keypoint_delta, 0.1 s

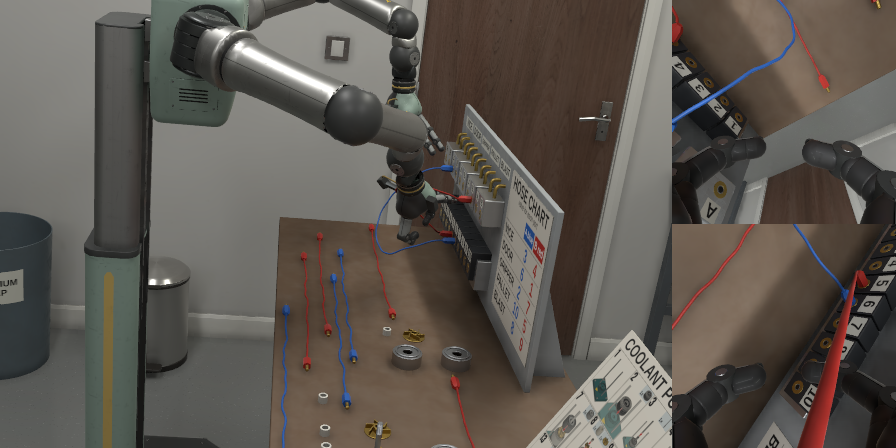R 251 658 1810, 29 83 47, 54 -55 64, 26, tips 0 -23 129, 23 102 129, 0 21 130, -23 103 128. L 222 564 2164, 9 100 1, -81 6 58, 26, tips 0 23 129, 23 -102 129, 0 -21 131, -23 -102 129. Base. Camera 818, 3 34 94, 100 -9 0

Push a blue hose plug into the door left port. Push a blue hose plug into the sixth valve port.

R496498488500495511505486513t500499500i500499501m500500500r500501499 L497499500505499497497499502t500500500i500500500m500500500r500501500 B500501500
